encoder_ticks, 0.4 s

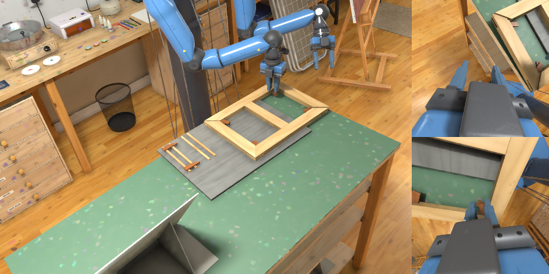R joints -52 14 94 0 -108 118, 350 126 61, 0 0 -100, -91 -40 0, 21. L joints 44 -5 115 38 -99 -70, 419 355 95, 50 -35 -79, -58 -82 0, 55. Torso joints 722. Base. Camera 1387 -829 1028, -66 38 -65, 58 81 -11
1461,2203,3120,2050,822,3388,21,2547,1987,3353,2476,925,1254,55,722,0,0,2048

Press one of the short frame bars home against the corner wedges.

1461,2204,3122,2050,817,3388,21,2547,1987,3353,2476,925,1255,55,722,0,0,2048
